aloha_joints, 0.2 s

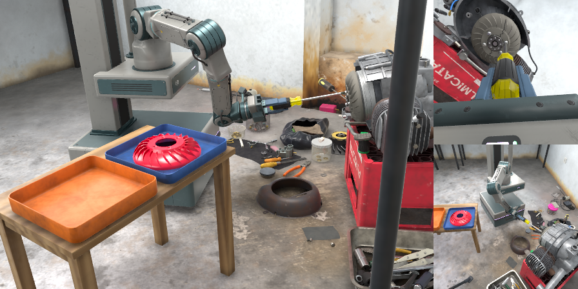R joints 43 86 21 120 -50 -101 -88, 559 -56 394, 98 12 17, -7 -59 81, 31. Torso joints 123. Base. Camera 746 -1588 952, -25 87 -42, 97 25 -6
[0.752, 1.498, 0.373, 2.090, -0.871, -1.754, -1.537, 0.28, 0.123, 0.000, 0.000, 0.000]

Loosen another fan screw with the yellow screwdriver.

[0.805, 1.522, 0.405, 2.103, -0.918, -1.731, -1.370, 0.19, 0.121, 0.000, 0.000, 0.000]
